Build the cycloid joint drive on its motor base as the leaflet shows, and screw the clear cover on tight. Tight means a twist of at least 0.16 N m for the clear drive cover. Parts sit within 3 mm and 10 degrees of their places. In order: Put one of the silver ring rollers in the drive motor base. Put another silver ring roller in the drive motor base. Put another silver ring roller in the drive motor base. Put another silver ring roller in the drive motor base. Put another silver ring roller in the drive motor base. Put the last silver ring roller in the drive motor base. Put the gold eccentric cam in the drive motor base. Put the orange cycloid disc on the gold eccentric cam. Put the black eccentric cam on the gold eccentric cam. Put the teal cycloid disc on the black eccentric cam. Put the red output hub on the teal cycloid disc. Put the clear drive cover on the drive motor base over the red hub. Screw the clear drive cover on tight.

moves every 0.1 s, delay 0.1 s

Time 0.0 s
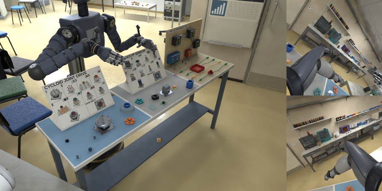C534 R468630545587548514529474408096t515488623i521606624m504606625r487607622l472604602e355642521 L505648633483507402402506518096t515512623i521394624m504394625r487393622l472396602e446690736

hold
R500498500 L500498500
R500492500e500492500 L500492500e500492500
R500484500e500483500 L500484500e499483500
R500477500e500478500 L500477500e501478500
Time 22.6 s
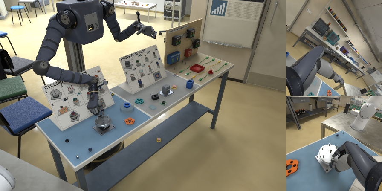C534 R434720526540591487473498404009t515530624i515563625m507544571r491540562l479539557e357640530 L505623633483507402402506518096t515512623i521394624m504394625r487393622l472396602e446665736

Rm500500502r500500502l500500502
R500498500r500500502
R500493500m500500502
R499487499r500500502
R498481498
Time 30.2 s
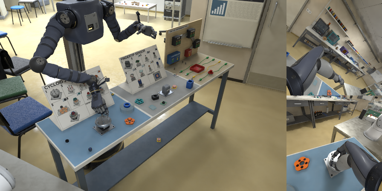C534 R443714523542591499499500400002t516534624i516558626m507544569r490541562l479540556e356633527 L505623633483507402402506518096t515512623i521394624m504394625r487393622l472396602e446665736

R500506500
R500506500
R500505500
R500505500
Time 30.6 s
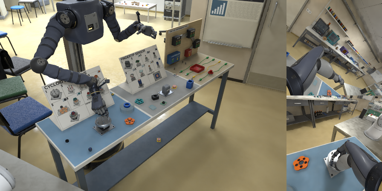C534 R443717523542591499499500400002t515533625i516557626m507544569r490541562l479540556e356635528 L505623633483507402402506518096t515512623i521394624m504394625r487393622l472396602e446665736

R500506500
R500506500
R500506500t501504499i500497499
R499504500
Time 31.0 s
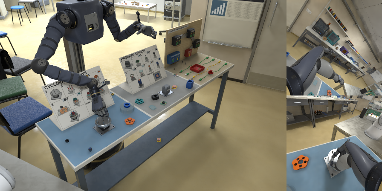C534 R443720523542591499499500400002t515533625i516557626m507544569r490541562l479540556e357636528 L505623633483507402402506518096t515512623i521394624m504394625r487393622l472396602e446665736

R499502500
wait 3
Rt500502499i500499499
Rt499500500i500501500
Rt500498500i500502500
Rt500497500i500503500
Rt500496500i499504500
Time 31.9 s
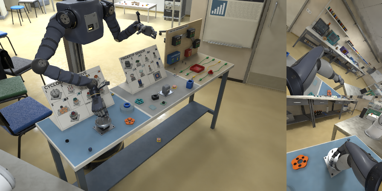C534 R443720523542591499499500400003t516533625i516558625m507544569r490541562l479540556e357636529 L505623633483507402402506518096t515512623i521394624m504394625r487393622l472396602e446665736

Rt500496500i499506500m500500501r500500501l500500501
Rm500500502r500500502l500500502
Rt500499500m500499503
Rm500500503r500500502l500500502
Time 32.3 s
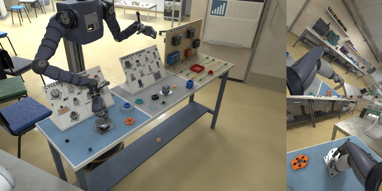C534 R443720523542591499499500400010t516528625i515563625m507544570r490541563l479540556e357636529 L505623633483507402402506518096t515512623i521394624m504394625r487393622l472396602e446665736

Rr500500502
R500497500m500500502
R500492500l500499501
R500486500r500499501
R500482500t499501500e498489494
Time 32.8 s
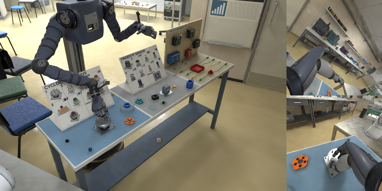C534 R443718523542591499499500400011t516528625i515565625m507543574r491541565l478540559e356636528 L505623633483507402402506518096t515512623i521394624m504394625r487393622l472396602e446665736

R501475498500501499500t499500500i500501500
R501467494500502498500
R501461486500504497500t500498500i500502500
R502458474500506495500
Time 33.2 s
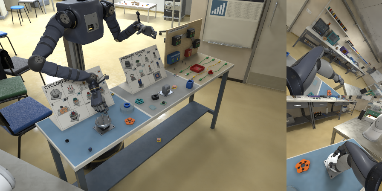C534 R443707521544590498497500400011t515529625i515565625m507543574r491540566l478539559e354630526 L506623633483507402402506518096t515512623i521394624m504394625r487393622l472396602e446665736

R504464461500508494500t500498500i500502500
R506473451500509494500
R506481447500509494500t500498500i500502500e501488496
R506487447499508494500e504491496
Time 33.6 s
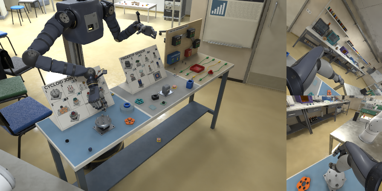C534 R446692505550586493485500401014t515526625i515567625m507543574r491540566l478539559e351622523 L505623633483507402402506518096t515512623i521394624m504394625r487393622l472396602e446665736

R506491450499507495500t500498500e506499498
R505496456499505496500e507503499
R503503467499504497500e508503499
R502512480e508508501
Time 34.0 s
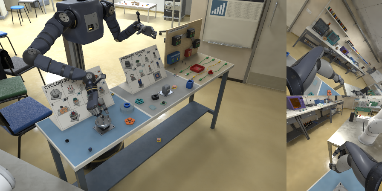C534 R449688483556582487475501403016t515525625i515569625m507543574r491540566l478539559e353620522 L505623633483507402402506518096t515512623i521394624m504394625r487393622l472396602e446665736

R501514491499501500500e506509502
R499508497499501500500
hold
hold
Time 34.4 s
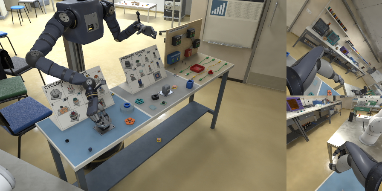C534 R449692477556581485473501404017t515524625i515569625m507543574r491540566l478539559e356623522 L506623633483507402402506518096t515512623i521394624m504394625r487393622l472396602e446665736

hold
hold
B500500502
B500500506
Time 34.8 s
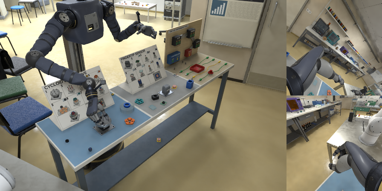C534 R449692477557581484473500404017t515524625i515569625m507543574r491540566l478539559e356623522 L505623633483507402402506518096t515512623i521394624m504394625r487393622l472396602e446665736

B500500513
B500500521
R502500501 B500500528
B500500535
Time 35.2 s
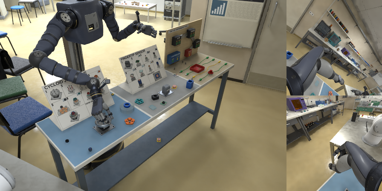C534 R457692480557581487477500403017t515524625i515569625m507543574r491540566l478539559e361623521 L506623638487507401401506513096t515512623i521394624m504394625r487393622l472396602e443665739

L500500501 B500500541
L500500501 B500500546
B500500552
L500500501 B500500557
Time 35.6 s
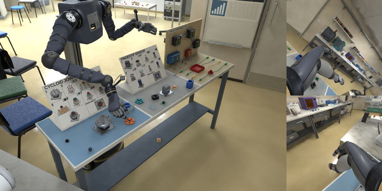C534 R480692491558581495490500400017t515524625i515569625m507543574r491540566l478539559e377623520 L508623655500507400400506500096t515512623i521394624m504394625r487393622l472396602e432665745

R501499501 B500500562
B500500567
L500500501 B500500571
B500500574
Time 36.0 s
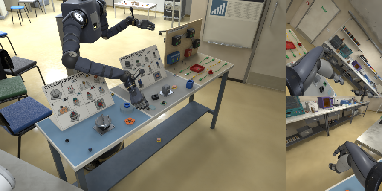C534 R515692517558581508513500401017t515524625i515569625m507543574r491540566l478539559e411623522 L505623682523507403403506478096t515512623i521394624m504394625r487393622l472396602e409665754

B500500577
R500500501 B500500579
B500500581
B500500582
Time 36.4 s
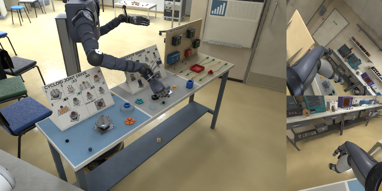C534 R541692548555581520534500406017t515524625i515569625m507543574r491540566l478539559e435623529 L497623707543507410410506458096t515512623i521394624m504394625r487393622l472396602e391665757

B500500583
B500500583
B500500583
B500500581
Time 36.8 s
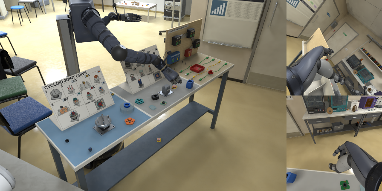C534 R566692597547581535559500419017t515524625i515569625m507543574r491540566l478539559e472623551 L478623737567507426425506434096t515512623i521394624m504394625r487393622l472396602e359665754

B500500579
B500500577
B500500574
B500500570
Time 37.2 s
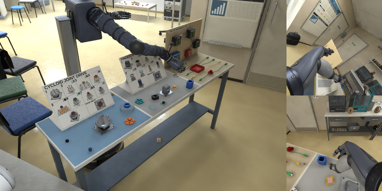C534 R575692641538581545576500435017t515524625i515569625m507543574r491540566l478539559e495623575 L456623756582507444443506418096t515512623i521394624m504394625r487393622l472396602e336665745

R500500499 B500500566
B500500561
B500500556
B500500551
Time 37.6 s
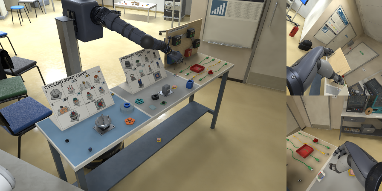C534 R574692674529581551586500449017t515524625i515569625m507543574r491540566l478539559e506623592 L438623767591507458458506409096t515512623i521394624m504394625r487393622l472396602e324665736

R500499499 B500500546
B500500540
R500500499 B500500533
B500500526
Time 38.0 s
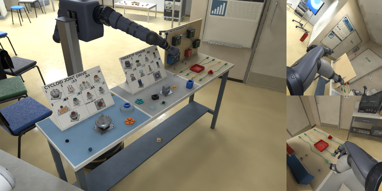C534 R570692699522581554592500462017t515524625i515569625m507543574r491540566l478539559e514623610 L422623773595507471471506405096t515512623i521394624m504394625r487393622l472396602e313665727

R500500498 L501500499 B500500519
B500500512
R501500498 L501499499
B506500494
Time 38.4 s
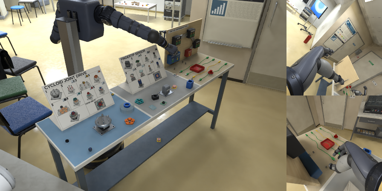C534 R568692708520581555594500466017t515524625i515569625m507543574r491540566l478539559e516623618 L416623775597507476476506403096t515512623i521394624m504394625r487393622l472396602e309665722

B517500479
L503501502 B530499462
R504503503 B541498447
R505504502 L507503505 B549497438
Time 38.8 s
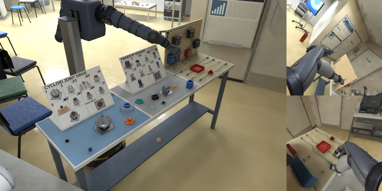C534 R576691699524581554591500459017t515524625i515569625m507543574r491540566l478539559e518623616 L430622778595506468468506405096t515512623i521394624m504394625r487393622l472396602e317665732

B553497435
L502500498 B552497436
B546497442
B538498452
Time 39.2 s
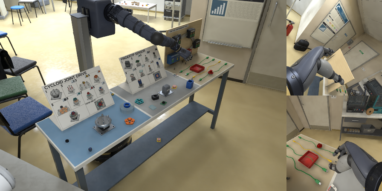C534 R597692679534581548581500442017t515524625i515569625m507543574r491540566l478539559e522623607 L471624785586507450450505414096t515512623i521394624m504394625r487393622l472396602e348665761

B527499468
R497498500 B513499485
R497498502 L494499500
hold
